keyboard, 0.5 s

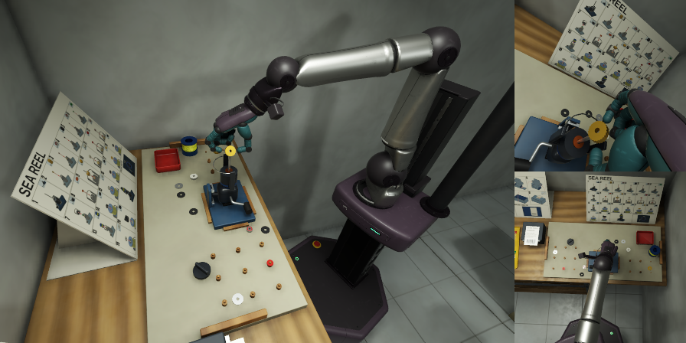R -34 417 564, 0 100 0, -99 0 -10, 23, tips 17 21 106, 17 73 107, 6 43 74, -10 40 66, -22 40 59. Base. Camera 1484, 6 64 77, 100 -9 0

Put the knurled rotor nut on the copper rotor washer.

> d1 r15 s5 i6 j2 x1
